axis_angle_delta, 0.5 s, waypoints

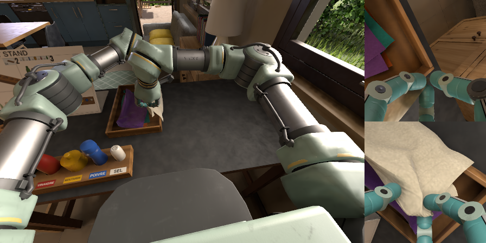R 542 53 117, 39 17 -90, -92 7 -39, 21, tips 0 -39 147, 8 2 145, -8 3 146. L 765 52 119, 57 -10 -82, 82 6 56, 5, tips 0 15 147, 8 -3 146, -8 -3 146. Base. Head -10 48. Camera 105 -14 478, 65 -12 -75, -17 -98 0

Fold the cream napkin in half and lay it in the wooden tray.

right position: -0.1 -3.1 1.3; rotation: -0.79 0.62 0.01 2.2; gripper: 0.6; thumb: 0.0 0.0 0.0; index: -0.3 0.0 -0.1; middle: 0.4 -0.1 -0.2
left position: -0.2 -3.0 1.2; rotation: -0.98 -0.22 0.00 2.1; gripper: 0.0; thumb: 0.0 -0.1 0.0; index: -0.4 0.1 -0.2; middle: 0.3 0.0 -0.1
base: 0.0 0.0 0.0
head: -0.1 0.0
